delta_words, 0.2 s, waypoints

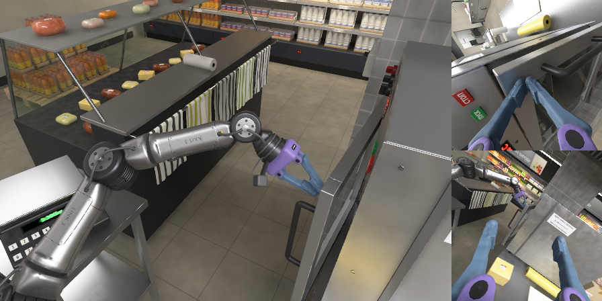R 46 371 -75, 25 7 97, 93 -30 -22, 100. L 206 474 494, 76 55 -35, -48 84 26, 0. Camera 1838, 1 60 80, 100 -1 0

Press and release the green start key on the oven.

R right 0 L right 27 near 19 tipaway 0
